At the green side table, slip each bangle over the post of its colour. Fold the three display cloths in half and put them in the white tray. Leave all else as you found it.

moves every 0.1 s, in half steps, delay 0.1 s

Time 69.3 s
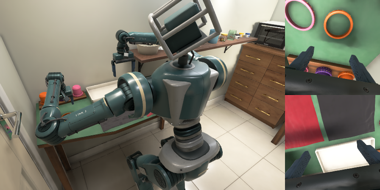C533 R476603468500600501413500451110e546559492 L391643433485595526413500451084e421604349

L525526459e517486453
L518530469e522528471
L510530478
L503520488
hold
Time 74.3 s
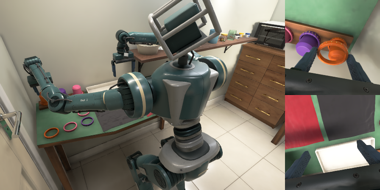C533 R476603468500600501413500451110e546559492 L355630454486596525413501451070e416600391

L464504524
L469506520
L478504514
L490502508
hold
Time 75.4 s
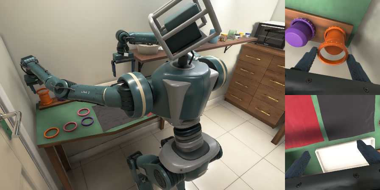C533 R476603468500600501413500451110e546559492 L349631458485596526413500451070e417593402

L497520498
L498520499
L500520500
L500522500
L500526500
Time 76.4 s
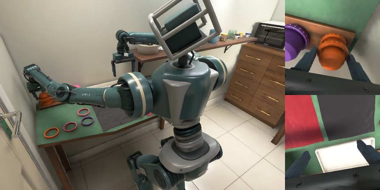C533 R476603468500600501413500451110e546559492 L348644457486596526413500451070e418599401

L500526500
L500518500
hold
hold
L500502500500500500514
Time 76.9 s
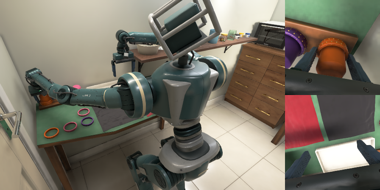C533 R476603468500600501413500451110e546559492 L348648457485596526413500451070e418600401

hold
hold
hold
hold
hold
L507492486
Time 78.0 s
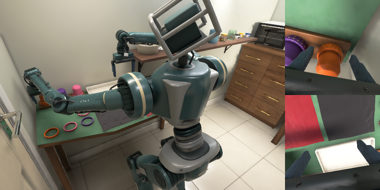C533 R476603468500600501413500451110e546559492 L353644449485596526413500451084e417606386

L521486473
L524490478
L533494483501498498500
L543494486
L552498487500500500500
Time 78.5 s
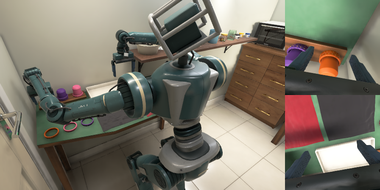C533 R476603468500600501413500451110e546559492 L360640443486595526413500451084e417609375

L561498488
L568500488
L572502490
L573506491
L578506492
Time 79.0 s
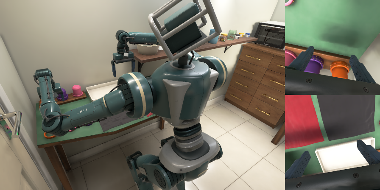C533 R476603468500600501413500451110e546559492 L377640440485595526413500451084e419610362

L579506493
L578508495500500500500
L577512496
L574512497
L569514498
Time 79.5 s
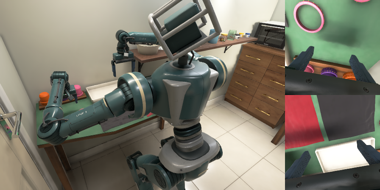C533 R476603468500600501413500452110e546559492 L398643439485595526413500451084e421609353

L562514498
L555516496
L549518499
L536522500
L524522500
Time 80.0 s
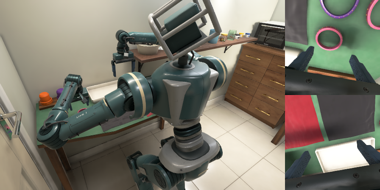C533 R476603468500600501413500451110e546559492 L413647438486596526413500451084e422611351

L513516499
hold
L502500501
hold
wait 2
L498506499
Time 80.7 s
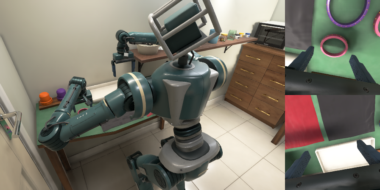C533 R476603468500600501413500451110e546559492 L416649438486596526413501451084e423611350

L498514499499498502500
L498522499
L500524500
L498524499
L500518500
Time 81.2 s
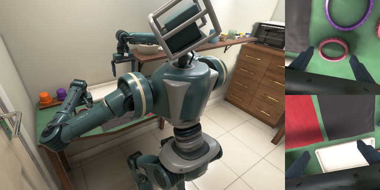C533 R476603468500600501413500451110e546559492 L415655438485596525413500450084e424613350

L500510500
hold
hold
hold
L500500500500500500496
hold
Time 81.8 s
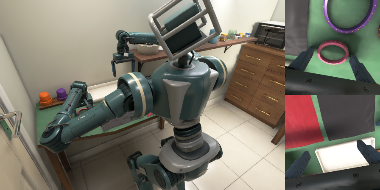C533 R476603468500600501413500451110e546559492 L415656438485596525413500450081e424613350

L500500500500500500496
hold
L500500500500500500496
hold
L500500500500500500496
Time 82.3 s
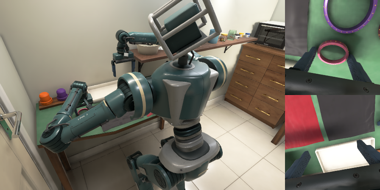C533 R476603468500600501413500451110e546559492 L415656438485596525413500450073e424613350

hold
L500500500500500500496
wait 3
L500488500
L499474502
L498462503
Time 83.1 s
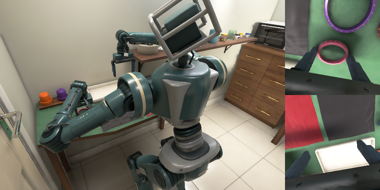C533 R476603468500600501413500451110e546559492 L415653438485596525413500450070e423613350

L498456503
L497450508
L494444513
L490442522
L484444530
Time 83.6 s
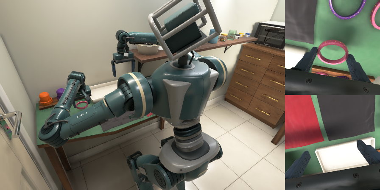C533 R476603468500600501413500452110e546559492 L414640441485596525413500450070e421611356

L481450543
L474456553500502500500
L469466561e488494572
L466478564e491490571
L467486567
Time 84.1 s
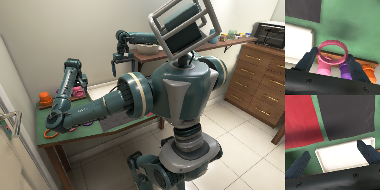C533 R476603468500600501413500451110e546559492 L406630456486596525413500451070e418611374

L467494567
L466498564
L469502561
L471504558
L473506554
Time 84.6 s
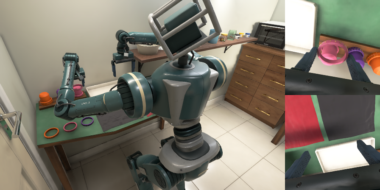C533 R476603468500600501413500451110e546559492 L398629471485596525413500451070e419610392

L476506547
L479506542
L481504535
L485504529
L492502516
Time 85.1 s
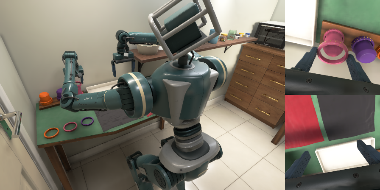C533 R476603468500600501413500451110e546559492 L393631481485596526413500451070e421608402

hold
hold
hold
L498506499
L496514499
L496518499
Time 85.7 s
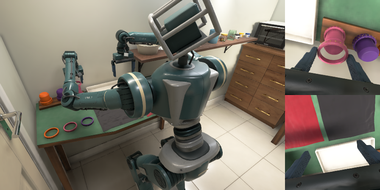C533 R476603468500600501413500451110e546559492 L392632482485595526413499451070e421608402

L498518499
L501518498
L500520500501500498500
L500524500
L500528500
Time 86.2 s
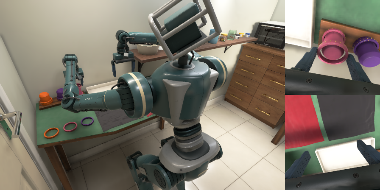C533 R476603468500600501413500451110e546559492 L392637482485595526413500451070e422611401

L500530500
L500530500
L500532500
L500530500
L500524500
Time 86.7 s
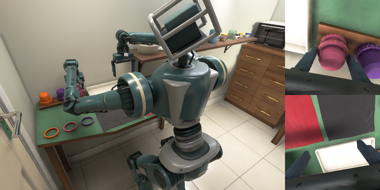C533 R476603468500600501413500451110e546559492 L392645482486595526413500451070e423614400

L500520500
L500512500
hold
L500500500
hold
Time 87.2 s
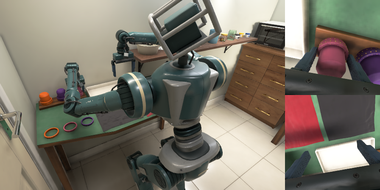C533 R476603468500600501413500452110e546559492 L392648482486595526413500451070e423615399

L500500500498500499514
hold
L502500501500500500500
hold
hold
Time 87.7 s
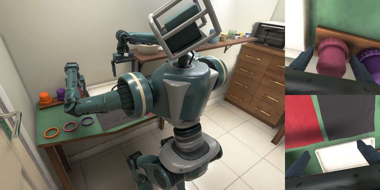C533 R476603468500600501413500451110e546559492 L392648482486596526413500451084e423615400

hold
L504492486
L512484472
L518478462
L522478460
L521478461
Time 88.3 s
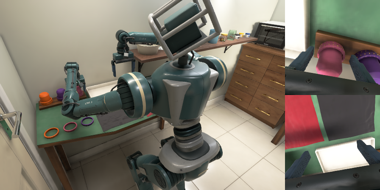C533 R476603468500600501413500451110e546559492 L395644475486595526413500451084e421616393

L519482465
L516486470
L517490471500500500500
L518494466
L522496460e494496455
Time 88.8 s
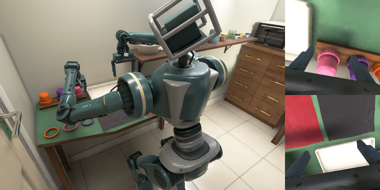C533 R476603468500600501413500451110e546559492 L400641466485595526413500451084e420616384

L525498452e494492445
L528498447
L532500442
L534502439500500500500
L535504434
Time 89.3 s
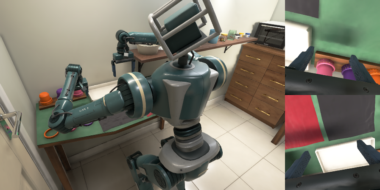C533 R476603468500600501413500451110e546559492 L407640454486595526413500451084e419613367

L534506431
L535508430
L534510431500500500500
L529510442e504392426
L525508456500500500500e503348449
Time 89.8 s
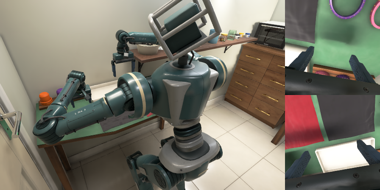C533 R476603468500600501413500451110e546559492 L416642436485595526413500451084e420596346

L523506462e509328472
L525510456500502500500e522344486
L525512449500500500500e531380487
L525516449
L522518457500500500500
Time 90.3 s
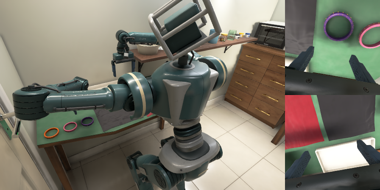C533 R476603468500600501413500452110e546559492 L423645424485595526413500451084e425561341

L517522468
L512522479
L505516489
hold
hold
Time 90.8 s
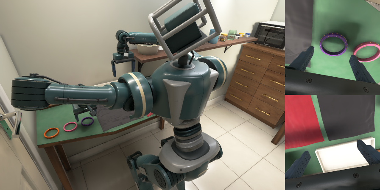C533 R476603468500600501413500451110e546559492 L427650418486595526413501451084e427557340

L500500500
hold
L502506497
L503512495
L502520497
L501522498499500502500
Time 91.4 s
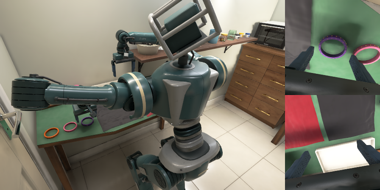C533 R476603468500600501413500451110e546559492 L427652417486595526413500451084e427559340

L501522498
L501518498
L500510500
L500504500
hold
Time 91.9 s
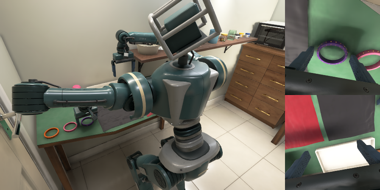C533 R476603468500600501413500451110e546559492 L427656417485596525413499451084e425562341

hold
L500500500500500500496
hold
L500500500500500500496
hold
L500500500500500500496
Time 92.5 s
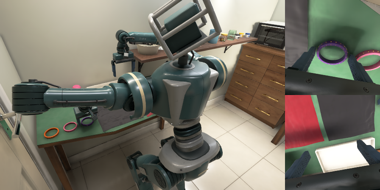C533 R476603468500600501413500452110e546559492 L427656417485596525413499451077e425562341

hold
L500500500500500500496
hold
L500500500500500500496
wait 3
L498488503
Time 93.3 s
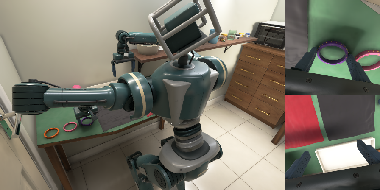C533 R476603468500600501413500451110e546559492 L427656417485596525413500451070e425562341

L493476507
L486468514
L477468523
L469470528
L463472533
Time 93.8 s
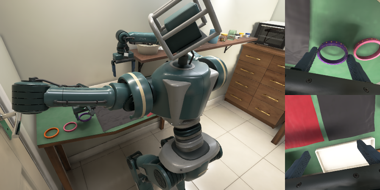C533 R476603468500600501413500451110e546559492 L423649421485596525413499451070e425562341

L460472538501500498500
L458474541
L459476540
L459478535
L458478534e487652523
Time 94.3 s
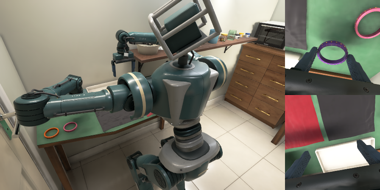C533 R476603468500600501413500451110e546559492 L412642432486596526413500451070e421579343

L454476539e492666548
L450472549500500500500
L447470554
L446470555
L446472555500500500500
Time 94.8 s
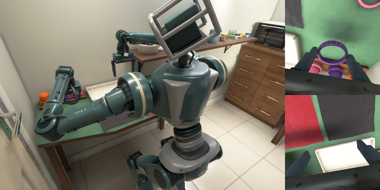C533 R476603468500600501413500452110e546559492 L398635444485595526413500451070e418607360

L445474552
L445476552500500500500
L447482551
L448488549
L450494546
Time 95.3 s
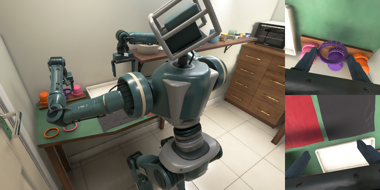C533 R476603468500600501413500451110e546559492 L384629457486596526413500451070e417608380

L454498544
L459502540
L464506536500500500500
L467508531
L471508526
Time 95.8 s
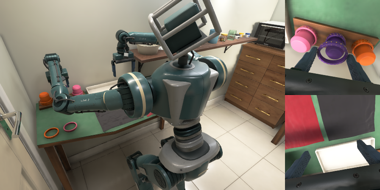C533 R476603468500600501413500451110e546559492 L374630467486596525413500451070e418605394

L478506519
L488504511
hold
L500500500
hold
L501502498
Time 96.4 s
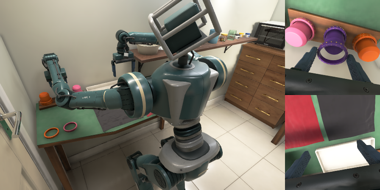C533 R476603468500600501413500451110e546559492 L370631470486596526413500451070e418603398

L501508496
L499512494
L501516496
L501518498
L500520500
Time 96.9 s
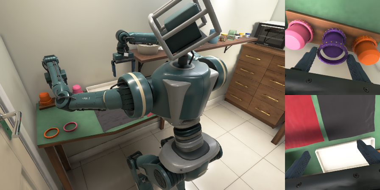C533 R476603468500600501413500451110e546559492 L371634469486596526413500451070e418605396

L498522499
L500526500
L500528500
L500530500
L500530500
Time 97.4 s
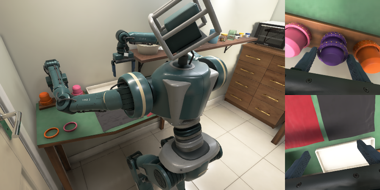C533 R476603468500600501413500451110e546559492 L370641469486596526413500451070e419608395

L500528500
L500522500
L500510500500498500500
hold
hold
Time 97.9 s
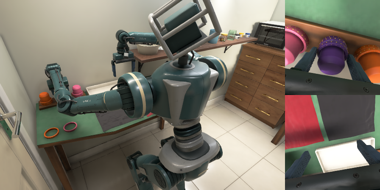C533 R476603468500600501413500452110e546559492 L370645469485595526413500450070e419610395

L502504501500500500514
hold
L500502500
hold
hold
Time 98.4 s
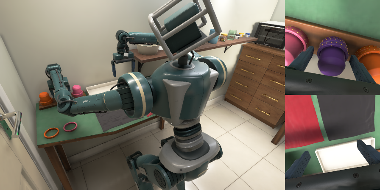C533 R476603468500600501413500451110e546559492 L371645469485595526413500450084e419610395

hold
L506492487
L512484475
L520482460
L525484452
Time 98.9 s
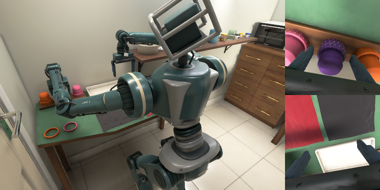C533 R476603468500600501413500451110e546559492 L373643465485595526413500450084e419611389

L532486442
L535488437
L536494435
L535498434e500486413
L532502437e501476416
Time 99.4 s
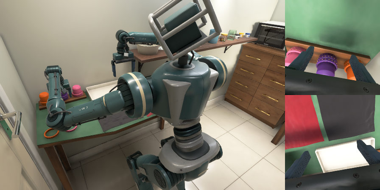C533 R476603468500600501413500452110e546559492 L383641447485595526413500451084e418611369

L531502444
L526504455
L519504465
L511504481
hold
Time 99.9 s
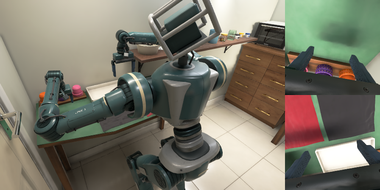C533 R476603468500600501413500452110e546559492 L388641438486596526413500451084e419604354

L500500500
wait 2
R498500499 L498500499
R497500498 L498500496 B500499499
R495500497 L496500492 B500499497
R494500494500498500500 L495500489500498500500 B500498496
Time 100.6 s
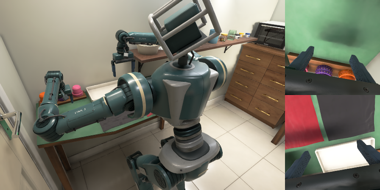C533 R476603468500600501412500452110e546559491 L388641438486596526413500451084e419603354

R493500493 L493500488 B500498496
R491500492500498500500 L493500488500498500500 B500498495
R490500493500498500500 L491500484500498500500 B500498494
R487500491500496500500 L491500482502498501500 B500497493
R488500489 L490500479502496501500 B500497492
